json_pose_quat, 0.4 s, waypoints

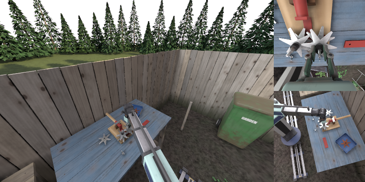R 625 417 109, 0 0 -100, 87 -49 0, 23. Base. Camera 43 192 840, 85 21 -48, 24 -97 0
{"arm": {"position": [0.625, 0.417, 0.109], "rotation": [0.002, -0.864, -0.504, 0.001], "gripper": 0.023}, "base": [0.000, 0.000, 0.000]}

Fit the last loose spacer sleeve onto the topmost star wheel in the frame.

{"arm": {"position": [0.625, 0.417, 0.106], "gripper": 0.042}}
